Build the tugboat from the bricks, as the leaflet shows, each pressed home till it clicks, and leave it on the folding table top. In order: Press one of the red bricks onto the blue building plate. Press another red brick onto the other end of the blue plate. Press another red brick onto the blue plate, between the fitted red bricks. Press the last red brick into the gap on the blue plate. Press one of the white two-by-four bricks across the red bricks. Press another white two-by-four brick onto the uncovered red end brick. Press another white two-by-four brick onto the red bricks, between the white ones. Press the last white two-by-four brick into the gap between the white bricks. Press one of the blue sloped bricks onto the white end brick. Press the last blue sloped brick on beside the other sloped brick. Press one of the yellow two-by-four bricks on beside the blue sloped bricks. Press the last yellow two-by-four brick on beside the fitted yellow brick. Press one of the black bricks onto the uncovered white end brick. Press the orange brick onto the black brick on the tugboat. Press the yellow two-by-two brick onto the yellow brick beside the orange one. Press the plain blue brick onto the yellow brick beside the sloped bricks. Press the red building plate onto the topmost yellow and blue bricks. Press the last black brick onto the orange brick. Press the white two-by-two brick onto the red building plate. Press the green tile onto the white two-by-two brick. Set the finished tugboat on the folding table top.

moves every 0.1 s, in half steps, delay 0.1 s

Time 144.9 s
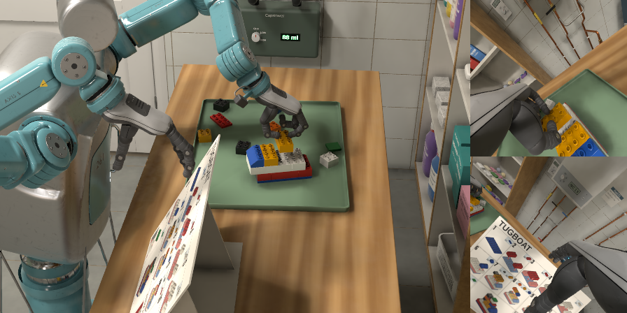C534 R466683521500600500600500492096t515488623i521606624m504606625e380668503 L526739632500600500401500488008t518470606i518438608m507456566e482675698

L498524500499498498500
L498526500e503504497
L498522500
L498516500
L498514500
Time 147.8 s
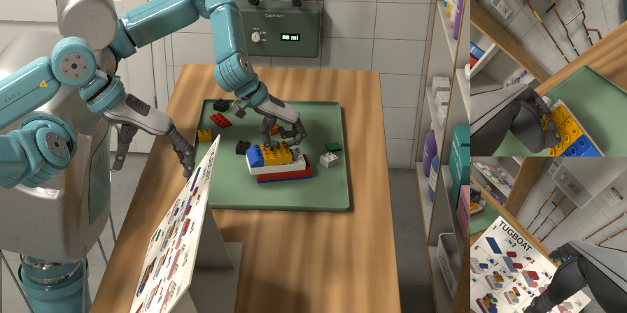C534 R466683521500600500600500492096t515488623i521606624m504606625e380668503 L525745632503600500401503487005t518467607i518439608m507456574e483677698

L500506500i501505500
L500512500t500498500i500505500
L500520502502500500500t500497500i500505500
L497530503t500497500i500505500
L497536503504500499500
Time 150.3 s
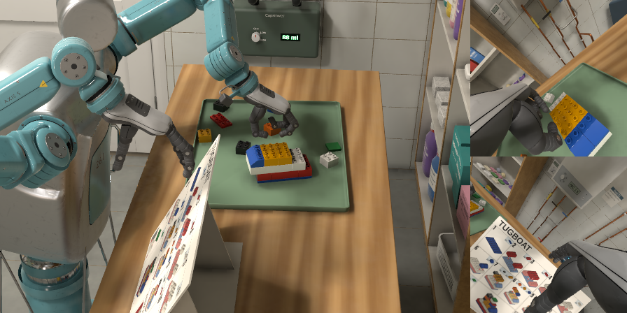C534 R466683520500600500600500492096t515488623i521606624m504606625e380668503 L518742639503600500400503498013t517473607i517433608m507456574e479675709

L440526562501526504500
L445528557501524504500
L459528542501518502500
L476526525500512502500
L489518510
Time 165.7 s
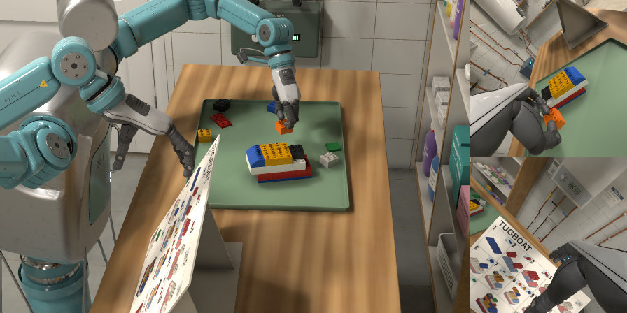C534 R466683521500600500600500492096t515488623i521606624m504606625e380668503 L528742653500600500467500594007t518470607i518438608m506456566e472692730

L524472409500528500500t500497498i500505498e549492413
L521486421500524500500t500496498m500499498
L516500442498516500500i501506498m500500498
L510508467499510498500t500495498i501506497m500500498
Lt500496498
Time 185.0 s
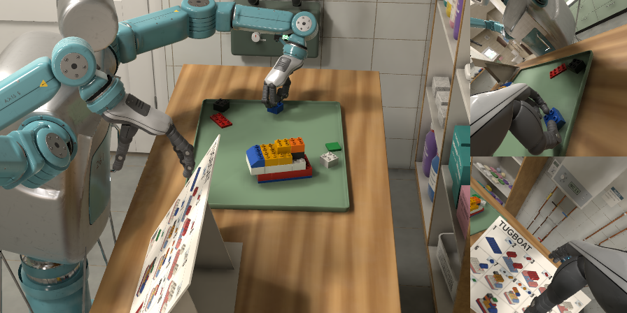C534 R466683521500600500600500492096t515488623i521606624m504606625e380668503 L524758705500600500559500580007t518470606i518438608m506457571e473706732

L500498500m500500497
L500492500m500500497
L498480491500498500500
L498470475500494500500
L496464450500486500500m500499499
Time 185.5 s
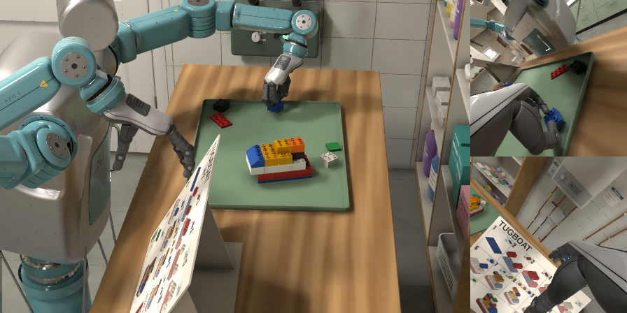C534 R466683521500600500600500492096t515488623i521606624m504606625e380668503 L524755704500600500559500581007t518470606i518438608m506457567e473705732

L492464420500476500500t500498499e492480508
L491468401500470500500e492480506
L492468395500470500500i501505498m500500499e498484500
L492468395498470500500t500497498m500500498e503486495
L490468395498468500500i501506497e507480489
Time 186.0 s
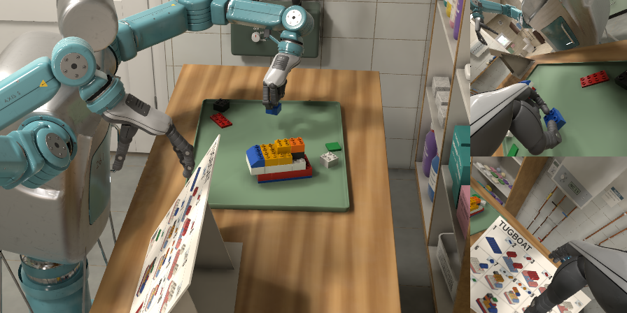C534 R465683521500600500600500492096t515488623i521606624m504606625e380668503 L522747683500600501541499591008t518470607i518438608m506456566e472701733

L490468395498468500500t499496498m500499498
L490468395498468500500
L492470395498470500500
L492468395498470500500t500494497i501508497e518470467
L490470397498468500500e519464461
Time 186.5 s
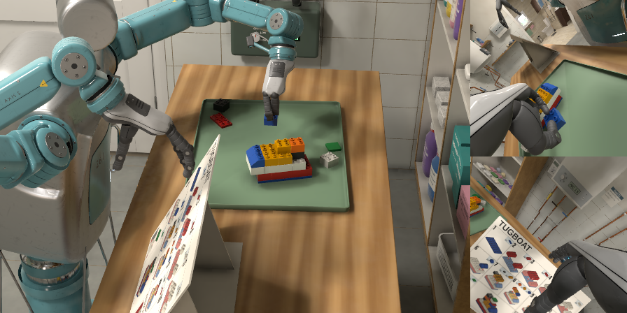C534 R466683521500600500600500492096t515488623i521606624m504606625e380668503 L519739656500600500514500599008t518470607i518438608m506455563e475696728

L490472397498468500500e519460455
L493482410498474500500
L493496435498482500500
L497506462498488500500
L499504485t500496498i501506497
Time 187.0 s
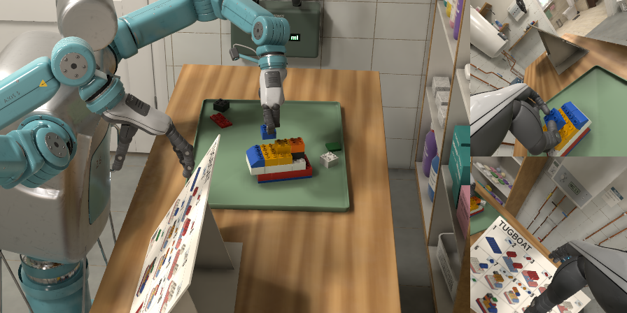C534 R465683520500600500600500492096t515488623i521606624m504606625e380668503 L517734630500600500488500599008t518470607i518438609m506455563e480687716

Lt500498499i501504498
Lm500501502
hold
L500502500m500501503
hold
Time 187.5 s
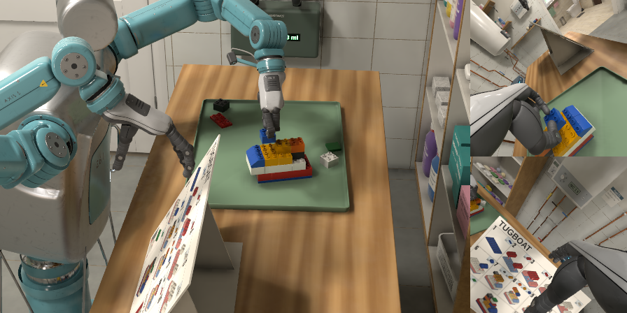C534 R466683521500600500600500492096t515488623i521606624m504606625e380668503 L517734629501600499487501599008t518470607i518438609m506456565e480687716

hold
hold
L500512500
L502522499502498500500
L502524499
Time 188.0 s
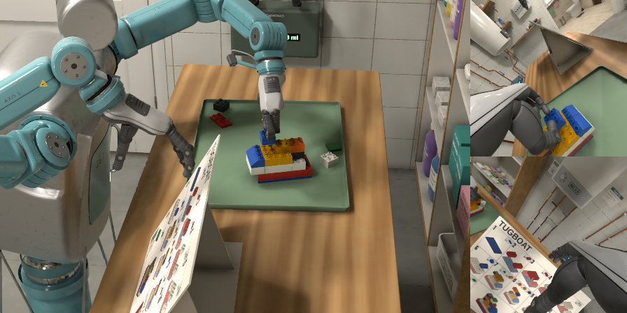C534 R465683521500600500600500492096t515488623i521606624m504606625e380668503 L517736629501600499487501599007t518470607i518438609m506456566e481687716

L502520500
L502516500
L502512500
L502508500
L500508500
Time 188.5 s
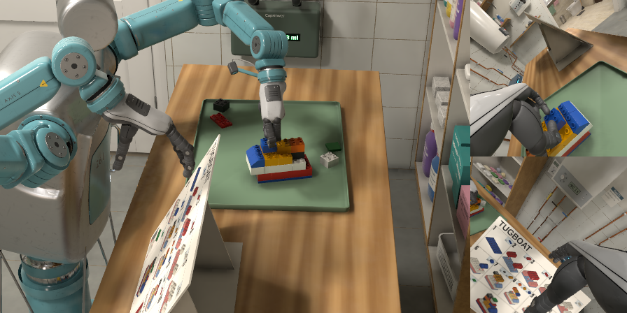C534 R466683521500600500600500492096t515488623i521606624m504606625e380668503 L518740629500600500486500599007t518470607i518438609m506456566e481690716

L500510500
L501514502498500501500
L501518502e502506500
L501524502498500501500t500497498i501505497e501508502
L501526502498502501500i501506498m500500499e501514504
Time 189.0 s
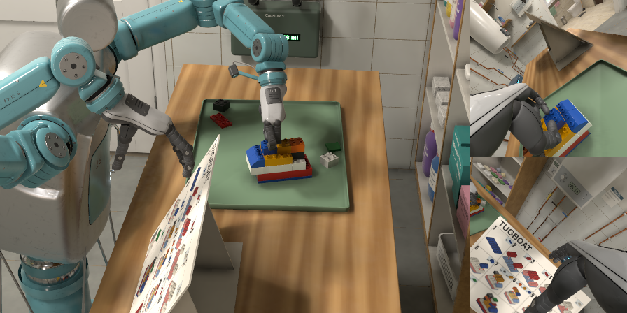C534 R465683521500600500600500492096t515488623i521606624m504606625e380668503 L518742629500600498486502599008t518470606i518438608m506456566e481691716

L499526504498502501500t500496498i501507498m500499498e501514504
L500524502504500501500t500495499
L500524502510500502500t500495498i501508497m500499498
L500518500m500500498
L500510500504500501500i501508498
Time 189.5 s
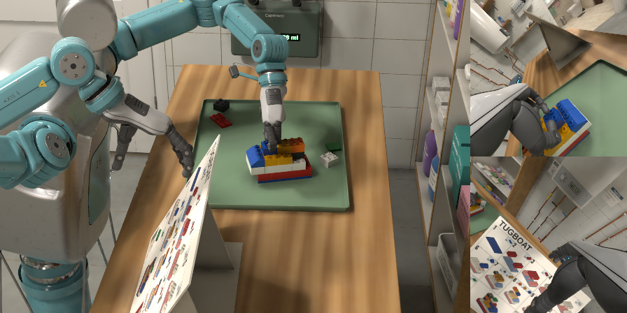C534 R465683521500600500600500492096t515488623i521606624m504606625e380668503 L518742629500600499486501599008t518470606i518438607m506455564e482691716

L498504500t500494498
L498498500500500498500
hold
hold
hold
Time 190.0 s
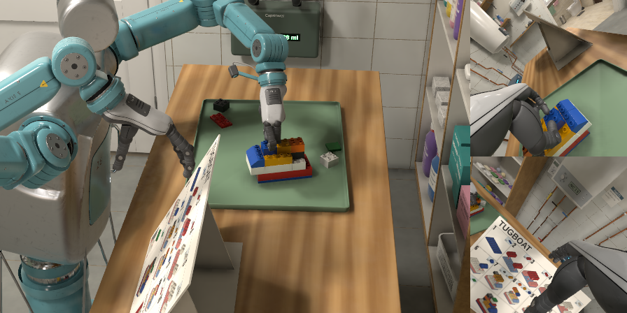C534 R466683521500600500600500492096t515488623i521606624m504606625e380668503 L518742629500600499486501599008t518470607i518438608m506455563e481690716

L500500500
Lt500495498i501506498
Lt500498499i500502499
Lt500501500i500499500
Lt500502500i500498500
Lt500503500i500497500
Lt500503500i500497500
Lt499504500i499496500
hold
Lt500501500
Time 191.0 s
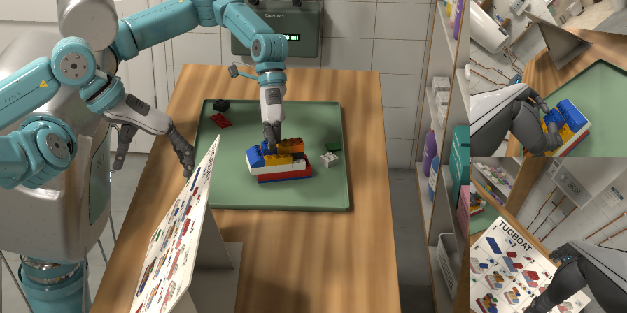C534 R466683521500600500600500492096t515488623i521606624m504606625e380668503 L518742629500600500486500599013t518473607i518435608m506455563e481690716

hold
L500498502i500499500m500501505
L496482509500504500500m500502507
L489468520500512500500m500501509
L481478539500522500500t500500499
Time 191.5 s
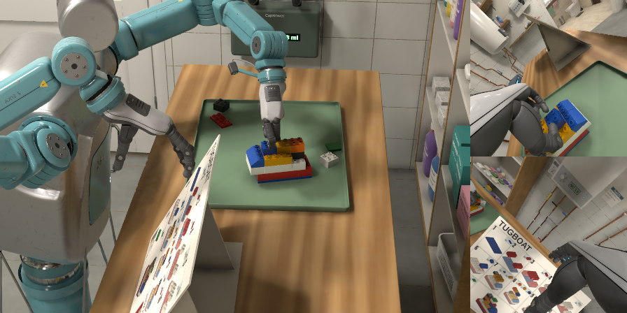C534 R466683521500600500600500492096t515488623i521606624m504606625e380668503 L517739631501600500490500599015t517474607i517432608m506457569e480690717

L472496555500530502500m500499504
L468508564500536502500m500500503e480522542
L468512566500538500500e478520540
L468514566502536500500e477516538
L466516566502536500500
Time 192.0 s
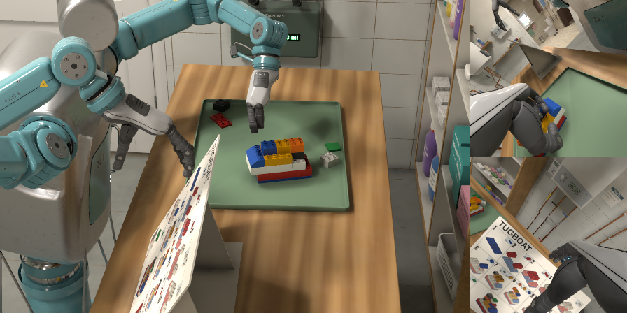C534 R466683521500600500600500492096t515488623i521606624m504606625e380668503 L509739646500600499518501598015t518474606i517432608m506457574e476694726

L468518566501536502500
L468518566501536502500
L468516566500536500500
L466516566500536500500
L468516566502536500500e476504525
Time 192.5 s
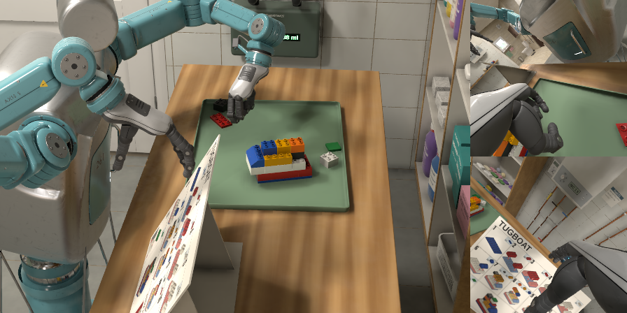C534 R466683521500600500600500492096t515488623i521606624m504606625e380668503 L500744664500600499549501587015t518474606i517432608m506457574e469699735

L468516564502538500500
L468516564502538500500
L468516564502536500500
L468516564502534500500
L469518562502534500500
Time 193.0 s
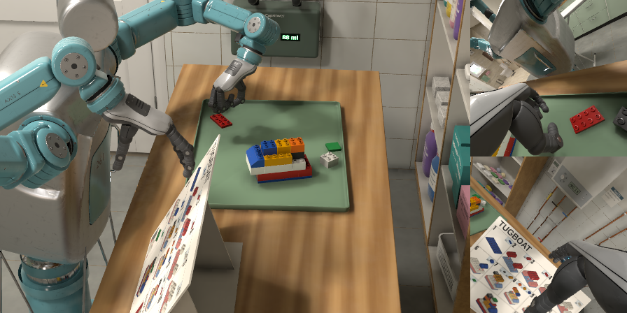C534 R466683521500600500600500492096t515488623i521606624m504606625e380668503 L491748683500600500577500564015t518474606i517432608m506457574e461702743

L476522548502526500500
L486524532500518500500
L492516515
L497506503
hold
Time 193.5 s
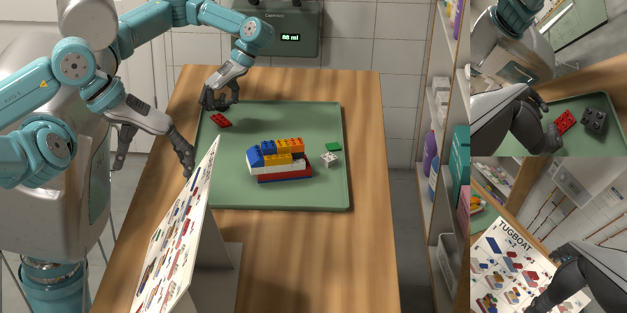C534 R466683521500600500600500492096t515488623i521606624m504606625e380668503 L487753691501600500586500552015t518474606i517432608m506457574e458704746

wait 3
L500500500
hold
hold
L500520500
L502540500
L502540500
L500528500
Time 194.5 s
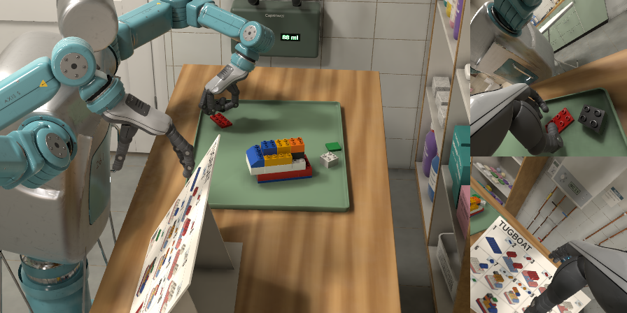C534 R466683521500600500600500492096t515488623i521606624m504606625e380668503 L487757691500600500585500552015t518474606i517432608m506457574e458705746

L500516500e502498499
L500510500
hold
hold
hold
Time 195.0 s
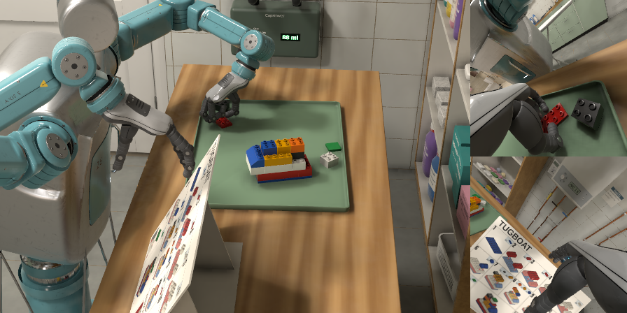C534 R466683521500600500600500492096t515488623i521606624m504606625e380668503 L487761690500600500585500552015t518474606i517432608m506457574e458706746

hold
hold
Lt500495500i501506499
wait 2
Lt500501500i500501500
Lt500500499i500502499m500500499
Lt500497498i500504498m500500497
Lt500495498i501505498
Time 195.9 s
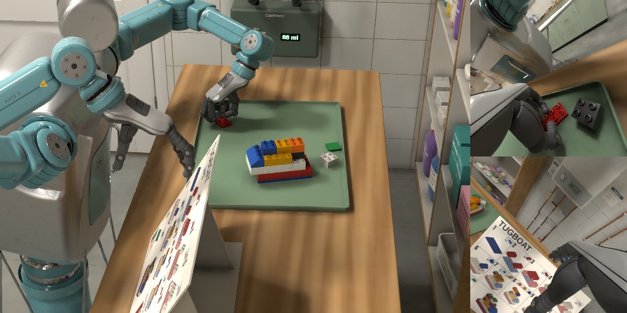C534 R466683521500600500600500492096t515488623i521606624m504606625e380668503 L487761690500600500585500552009t518471606i518437607m506457574e458706746

Lm500500497
Lt500498499i500503499m500500497
Lt500499499m500500497
L500498500m500500497
L500492500m500500497
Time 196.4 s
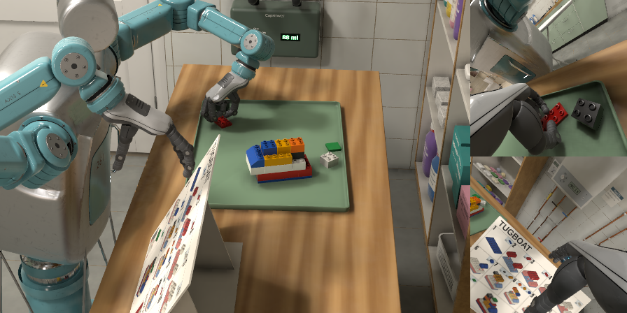C534 R466683521500600500600500492096t515488623i521606624m504606625e380668503 L488761691500600500585500552007t518470606i518438608m507457569e458706746

L503482495500498502500m500499498
L508472483500492502500
L518468467500482500500
L529470449500472500500
L535472438500466500500
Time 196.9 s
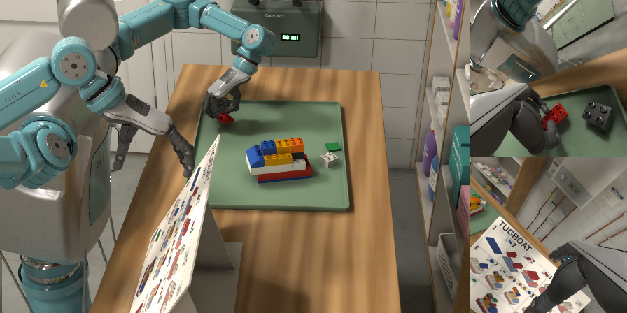C534 R466683521500600500600500492096t515488623i521606624m504606625e380668503 L490755686500600500580500560008t518470606i518438608m507456567e461704743

L536474435500464500500
L536476435500464500500e526484475
L536476437500464500500e524482475
L536474437500464500500t500498499i501504498m500500499e522484476
L536476435499464498500i501504499e525486473
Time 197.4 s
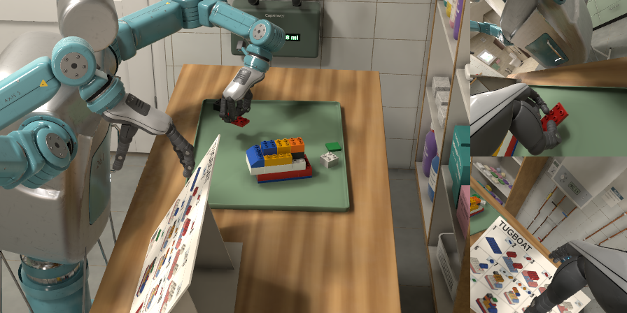C534 R466683521500600500600500492096t515488623i521606624m504606625e380668503 L499749670499600501559500580008t518470606i518438608m507456567e468701737

L538476435499464498500e523484473
L536474437498464500500t500497499i501505498m500500498
L536474437498464500500t500497498m500499498
L536476437500464500500t500496498i501506497m500499498
L536476435500464500500t500497498i501505497
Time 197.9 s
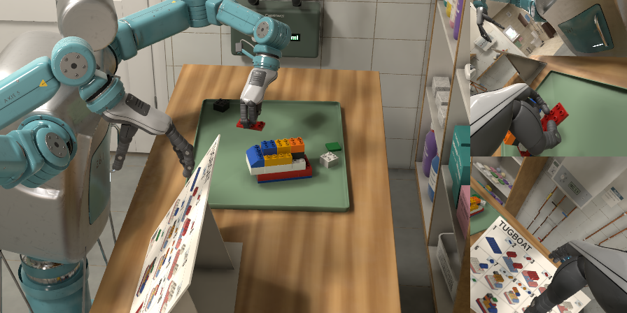C534 R465683521500600500600500492096t515488623i521606624m504606625e380668503 L510742651499600500526500596008t518469606i518438608m507455564e476696727

L536476437499464498500t500496498i501506497m500500499e519470463
L536478437499464498500
L535484438500464498500
L531492446500470500500
L522502460498478500500
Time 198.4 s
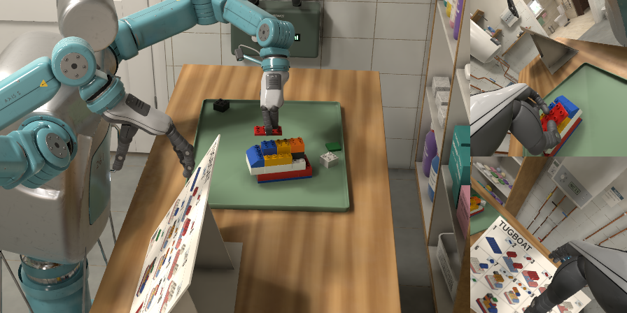C534 R466683521500600500600500492096t515488623i521606624m504606625e380668503 L518737636500600500497500600008t518469607i518438608m507455563e480690718

L512510476498486500500t500497498i501505497
Lt500499498i501503498
Lt500499499i500503499m500500501
Lm500501502
Lm500501503
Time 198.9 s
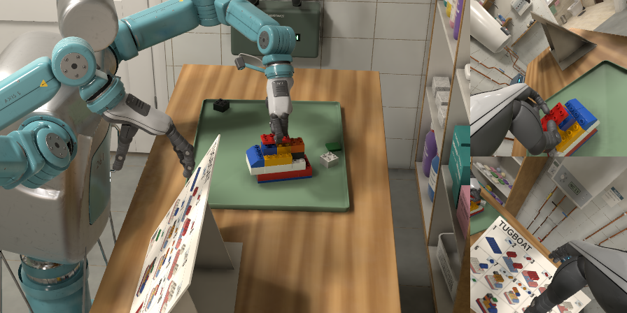C534 R466683521500600500600500492096t515488623i521606624m504606625e380668503 L521737630500600500486500599008t518469606i518438608m507455563e482689714

L502500500i501503498
hold
L500500500
hold
hold
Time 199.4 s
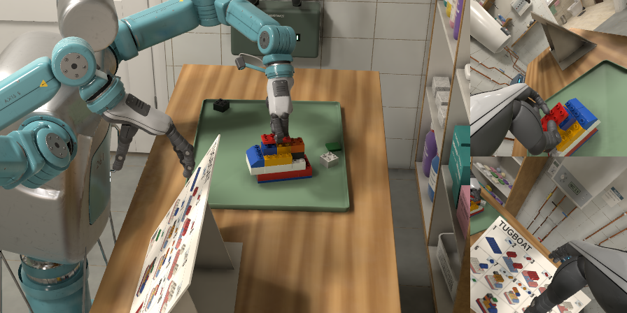C534 R466683521500600500600500492096t515488623i521606624m504606625e380668503 L522737630500600500486500599008t518470607i518438608m507456566e482689714

hold
L500506500
L500510500502500499500
L500510500
L500508500
L500510502500500502500
